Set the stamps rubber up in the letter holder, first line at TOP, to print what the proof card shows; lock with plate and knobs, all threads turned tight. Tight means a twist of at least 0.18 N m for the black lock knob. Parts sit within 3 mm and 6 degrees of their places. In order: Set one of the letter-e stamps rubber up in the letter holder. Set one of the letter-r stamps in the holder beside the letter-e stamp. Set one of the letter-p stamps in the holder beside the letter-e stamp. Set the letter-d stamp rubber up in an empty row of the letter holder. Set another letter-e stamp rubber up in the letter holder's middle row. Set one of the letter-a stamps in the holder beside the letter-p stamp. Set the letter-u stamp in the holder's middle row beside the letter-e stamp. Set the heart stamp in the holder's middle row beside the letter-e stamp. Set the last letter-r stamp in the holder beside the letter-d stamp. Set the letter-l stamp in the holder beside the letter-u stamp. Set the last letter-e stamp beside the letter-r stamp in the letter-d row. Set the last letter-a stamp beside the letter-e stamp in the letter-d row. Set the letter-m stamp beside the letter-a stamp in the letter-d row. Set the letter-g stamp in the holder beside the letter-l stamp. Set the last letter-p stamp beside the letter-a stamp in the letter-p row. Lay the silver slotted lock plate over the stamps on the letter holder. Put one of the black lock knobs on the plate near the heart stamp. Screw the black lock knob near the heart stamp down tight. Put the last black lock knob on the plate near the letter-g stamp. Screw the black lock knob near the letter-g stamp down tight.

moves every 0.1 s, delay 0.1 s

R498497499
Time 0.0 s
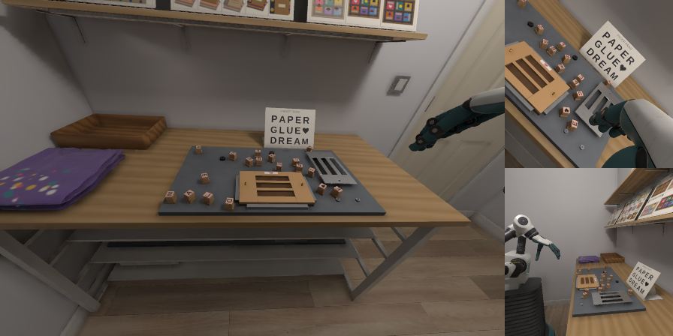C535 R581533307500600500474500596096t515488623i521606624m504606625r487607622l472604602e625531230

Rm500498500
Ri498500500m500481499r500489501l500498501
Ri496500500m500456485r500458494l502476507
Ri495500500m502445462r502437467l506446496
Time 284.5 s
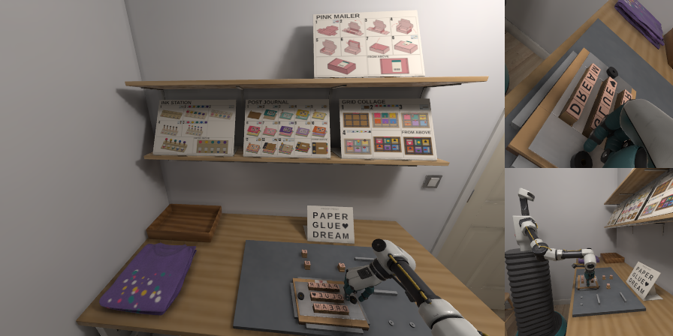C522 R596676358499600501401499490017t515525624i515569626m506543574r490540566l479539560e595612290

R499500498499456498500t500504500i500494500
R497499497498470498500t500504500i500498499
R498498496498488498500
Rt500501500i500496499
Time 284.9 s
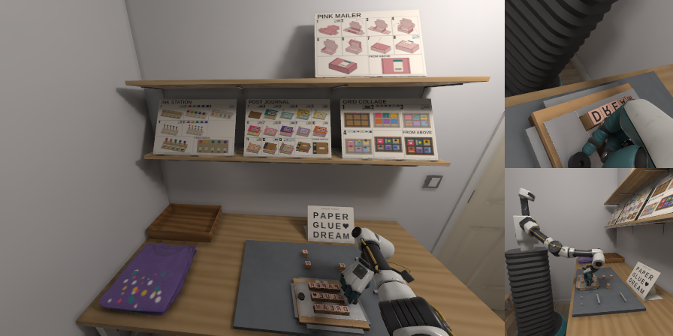C522 R596677358499600500414499449011t515528624i515565625m506543574r490540566l479539560e582610305

Rt501506498i501491498m500500498r500501498l500500499
R500498497t502511497i502486497m500500497r500500497l501500497
Rt502512497i502486496m500500497
R500498498500507499500t502513497i502485496m500500497r500500497l501501497
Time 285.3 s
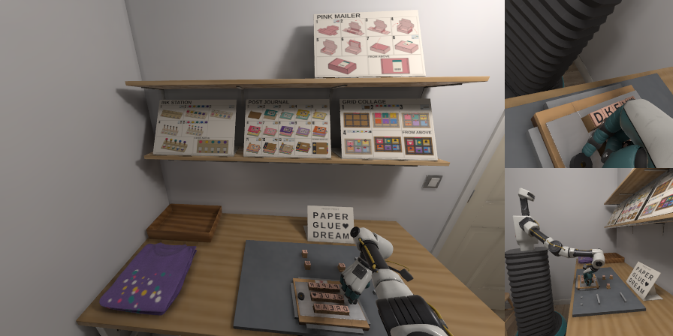C522 R596677358500600500414500449009t514529624i515563625m506544572r491540564l479539557e581610306

R501499498501524499500m500500497r500500497l501500498
R501498498501538500500m500500497l500500498
R501499497501545500500m500500497r499500497l500500498
R501499498501548500500
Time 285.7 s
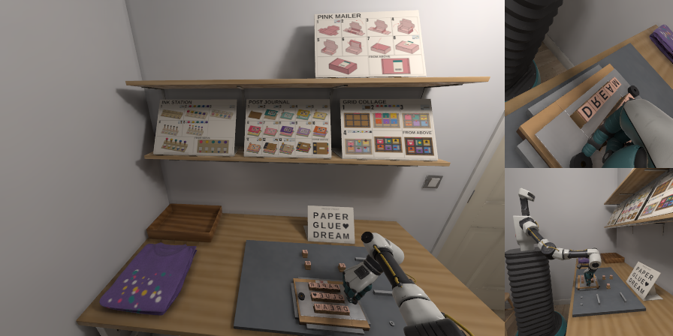C522 R596677358501600500400501494009t514530624i515564626m506544568r491540561l479540555e596613290

R500499498501547501500t503512497m500500497r500500497l500501498
R500499498501545501500
R500499498501543500500t504511497m500500497r500501498l500501498
R499499498501537500500
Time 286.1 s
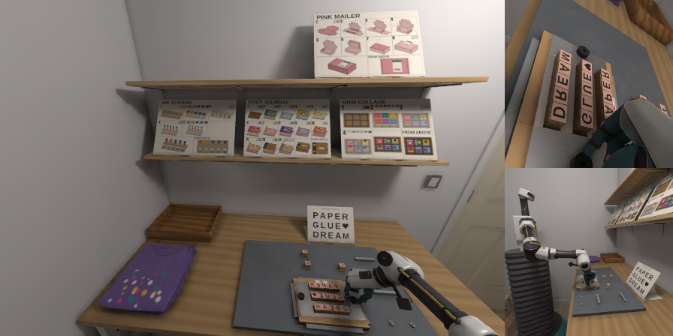C522 R596676358501600500417501556009t514530624i515564626m506544565r490540558l479541552e612604271

R499499498501531500500
R499499498501527500500m500501498r500501499l500501499
R498499498501526500500
R498499498501526500500
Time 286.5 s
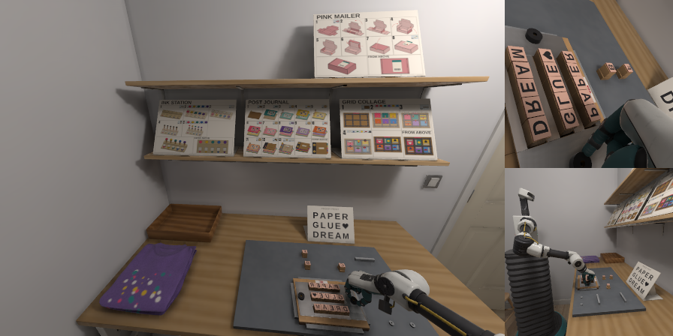C522 R596677358501600501448500585009t515530624i515564626m506545563r490541557l478542551e617597264

R498499498501526500500t502511497i503485495r499502499
R498499498500525500500
R497499498500526500500
R497499498501529500500
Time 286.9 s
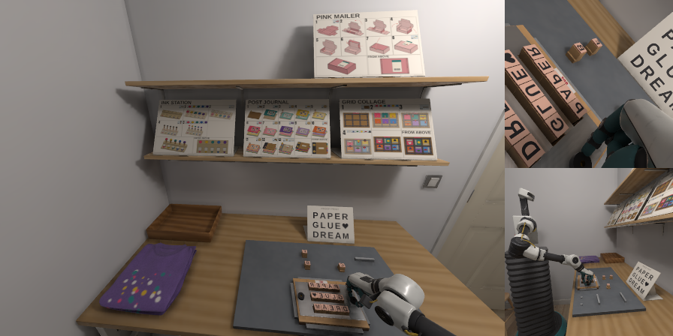C522 R596677358501600500483500598009t514530624i516564626m506545562r490543556l478542551e615602259

R497499498501536500500
R498499498501542500500
R498499499501548500500
R498499499500553500500
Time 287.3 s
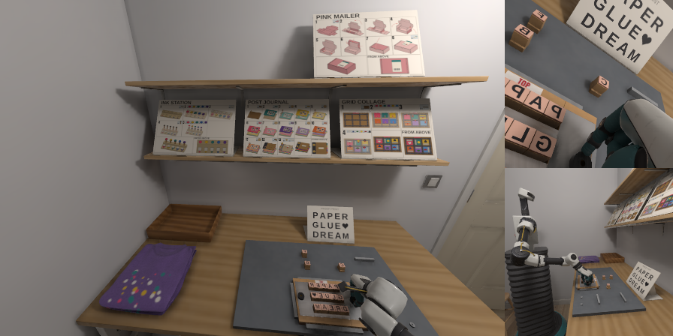C522 R596677358501600501542498591009t515530624i516564626m506545562r490543556l478542551e603620256

R497499499500555500500
R497499500500556500500
R497499500500556499500
R497499500500555499500
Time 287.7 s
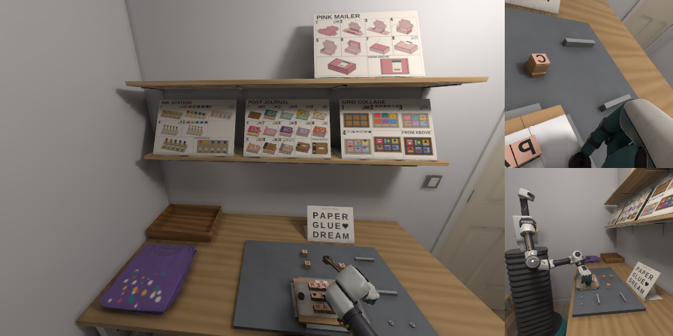C522 R596677358501600501595499532009t515530624i516563626m506545562r490543556l478542551e579636269

R497499500500555499500
R497499500500555500500t502510497i501487496
R497498500500537500500t501504499i500495499
R498496500500513500500t500499500i500501500
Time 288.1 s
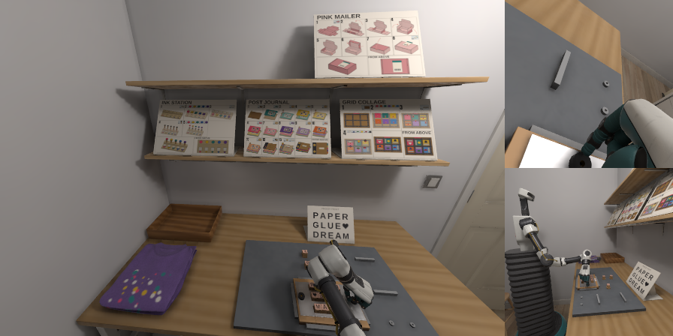C522 R596677358501600500592499462010t515530624i516564626m506545562r490543556l478542551e566634286

R498496499500484500500t500497500i500503500
R499496499499460499500t500495500i500504500
R499496498499447499500t500495500i500504499m500499504r500499504l501498502
R500497498500444500500m500499506l500499503
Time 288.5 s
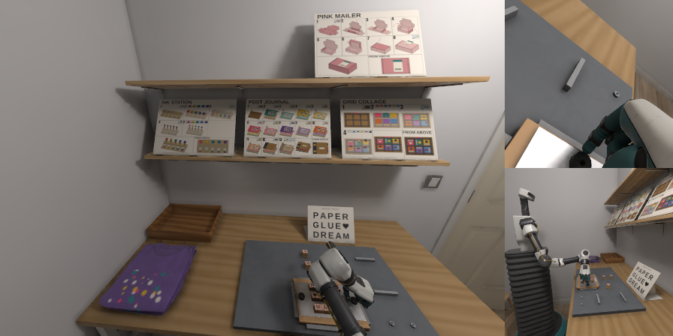C522 R596676358502600500600498498015t515526624i516568626m506545563r490543556l478542551e569636280

R500498499500444500500m500500507r500498507l501498506
R500498500500444500500i499500500m500500506r500500504l500499504
R499499500500443501500m500500506r500501503
R498499500500444501500m500500502r500500502l500500502
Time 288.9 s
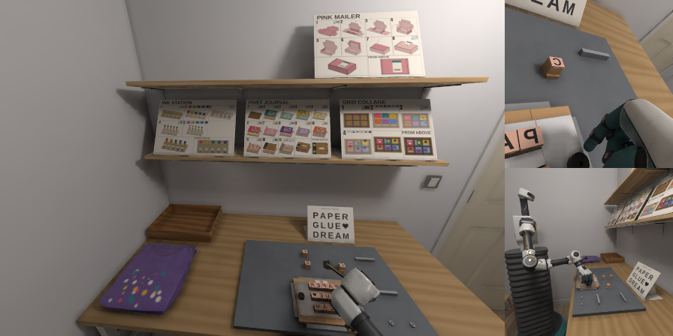C522 R596676358502600500560498580018t515524624i515570625m506544572r490542563l478540557e596627258

R498498500500449501500m500500502
R498498500500456501500
R499499501499460501500t500504500i500496500m500500502r500499502l501500502
R500500501499466501500
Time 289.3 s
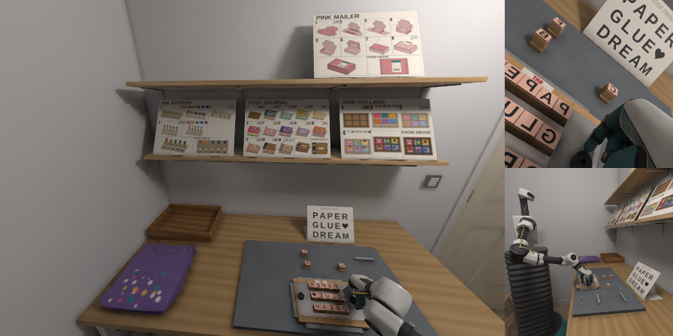C522 R596676358502600500495500600017t515525624i515569625m507544574r490541565l478539559e613606257

R500500502500472501500i500496500
R500501501500475501500t500503500i500501500
R500501500500475501500t500503500i500501500
R500501499500481500500t500499500i500499500
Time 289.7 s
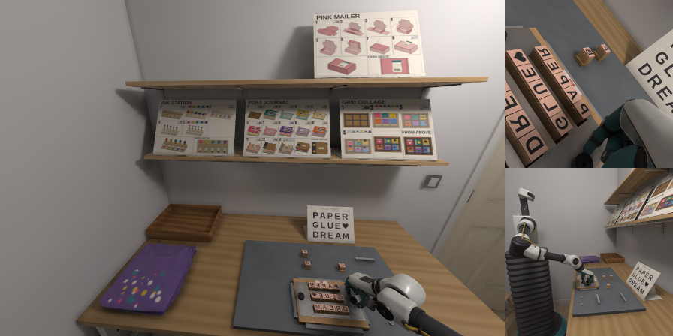C522 R596677358501600501457499590012t516529624i515568625m507544574r490540566l479539560e617598263

Rt500504499i501493499m500500499r500500499l500500499
Rt500508497i502488497m500500497r500500497l500500497
Rt500512497i502486496
Rm500500497r500500497
R499501499499507500500t501519494i503482494m500500497r500500497l501501498
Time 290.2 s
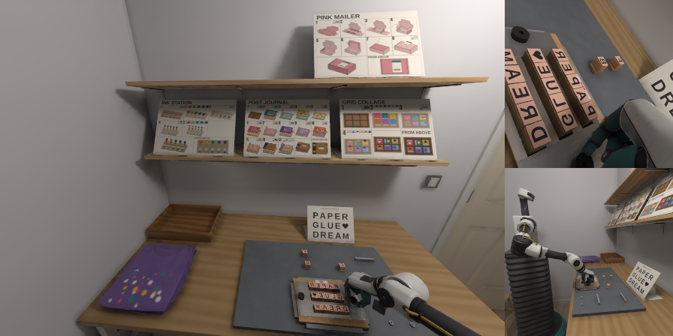C522 R596677358501600501450499587009t517530623i516564625m507544572r490540563l479539557e617598264

R500501499499517500500t501521492i503479492m500500497l501501498
R500501499500525500500t502523492i503478492m500500497r500500497l501501498
R499501499501529500500m500500497r500501497l500500498
R500500499501529500500m500500497l500500498
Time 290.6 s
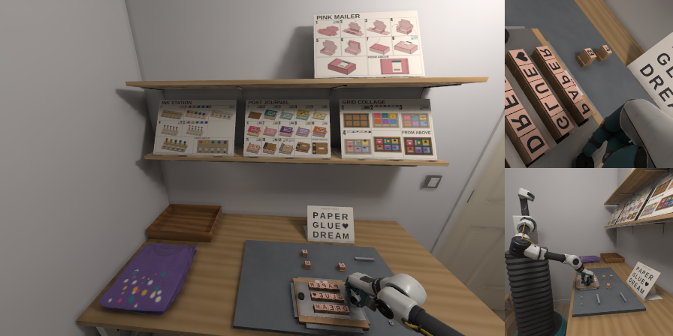C522 R596677358500600501474499597008t515531623i515563624m507544568r490540560l479541555e615602259

R500500499500523499500
R500501500500516499500t504522492m500500497r500501498l500501498
R500501500500513500500
R500500499500512500500
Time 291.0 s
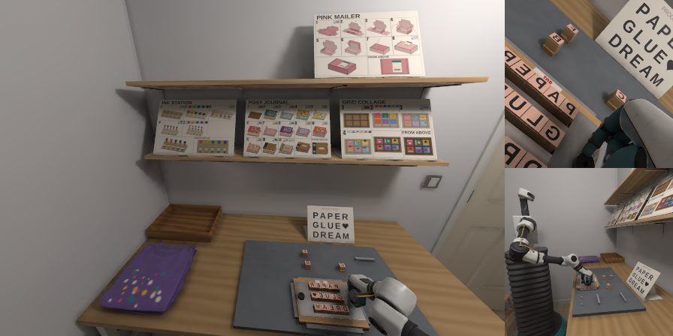C522 R596677358501600501503499600008t515531623i515563625m507544565r490542558l478541552e612609257

R500500499500512499500m500501498r500501498l500501499
R500501499500513499500
R500501499500520500500
R500501499500529500500
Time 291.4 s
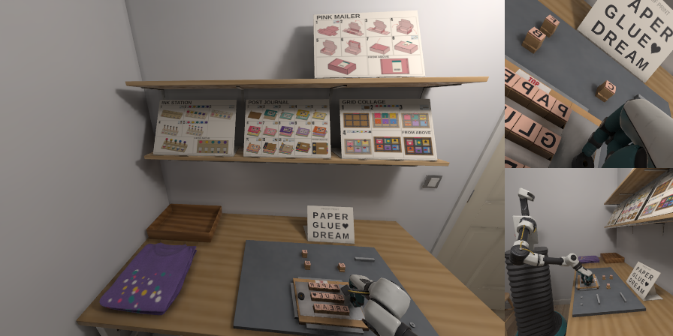C522 R596677358501600501521498598008t516531623i515564625m507545562r490543556l478542551e607616256

R500501499500533500500
R500501499500534499500
R500501499499534499500
R499500499499534500500
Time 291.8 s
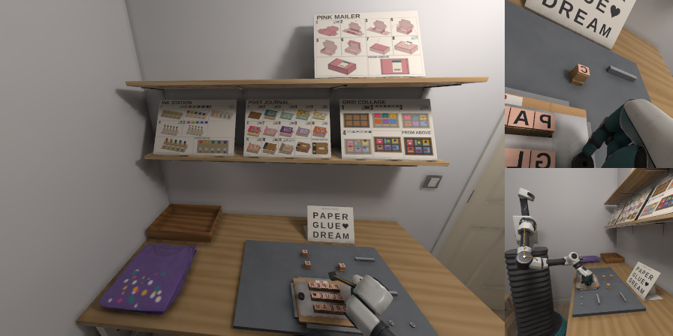C522 R596677358501600501563498578008t516532623i515564625m507545562r490543556l478542551e593629259

R499501499500534500500
R499501498500532499500
R499500498500522499500
hold
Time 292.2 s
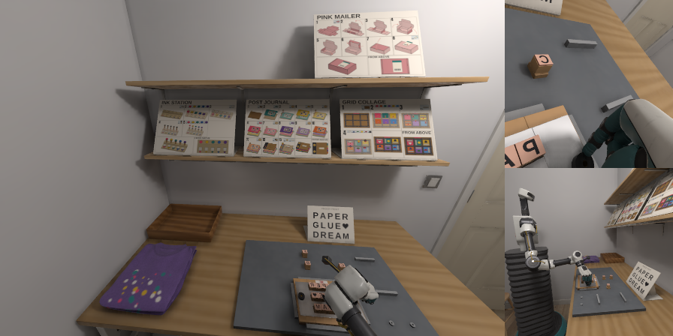C522 R596677358501600501590498543008t516532623i515564625m507545562r490543556l478542551e580636267

hold
R500500498499499500500t502517494i503482493
R499499498499497500500t501507498i501493498
R499498498500497499500t500499500i500501500
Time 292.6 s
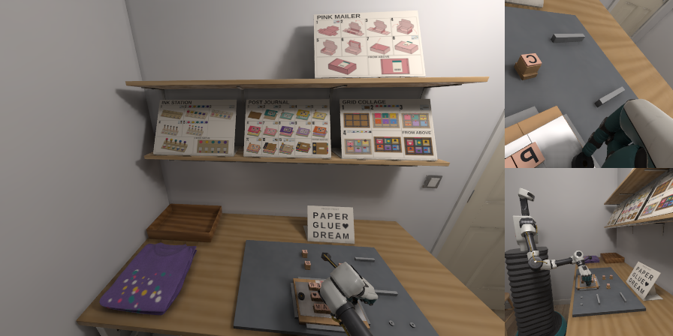C522 R596677358501600501591499541008t517531623i515564625m507545562r490543556l478542551e580636267

R499496498t499497500i500503500
R499495498500499500500t499496500i500503500
R499495499500496500500i500502500
R500496500500477500500
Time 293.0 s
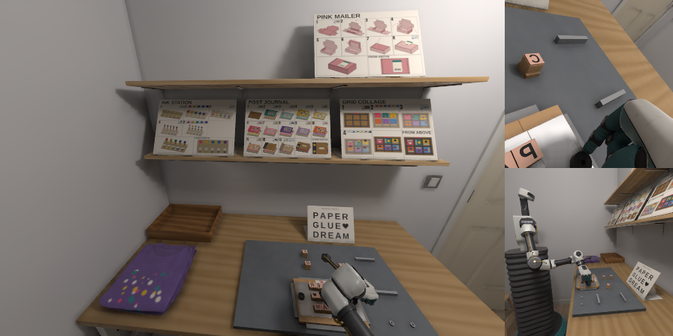C522 R596676358502600500590498545013t516528623i515568625m507545562r490543556l478542551e582635265

R500498500500457500500t499497500m500499504r500500503l501498502
R500498499500447500500i500501500m500498507r500499503l500499503
R500498499500446500500t499497501m499499509r500498507l501498505
R499498500500450501500m499499507r500499504l500499503
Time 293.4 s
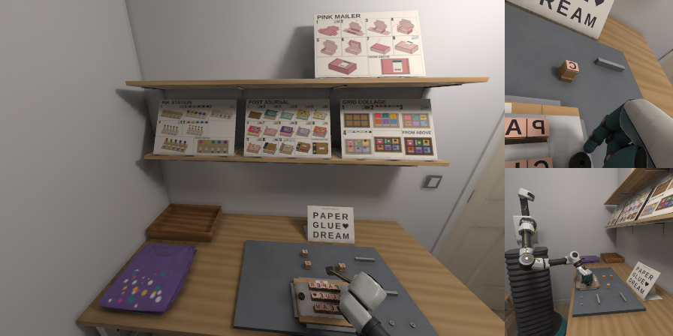C522 R596676358502600501547498588016t516525623i515569625m507543567r490542558l478541553e604619256

R498498501500455501500m500500505r500499503
R498499501500460500500r500500502l500500502
R498500501500467500500
R499501501500473501500r500500502
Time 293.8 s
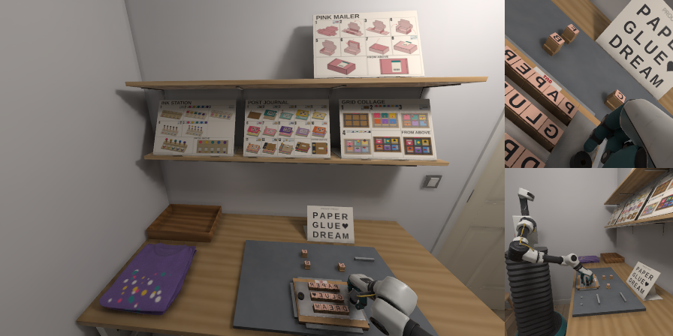C522 R596676358502600501484499599018t515524624i515570625m507543573r490541563l478540557e615602259

R500501501500474501500r500500502l500500502
R501501500500477500500
R500501500500486500500r500500502
Rt497499500l501499501
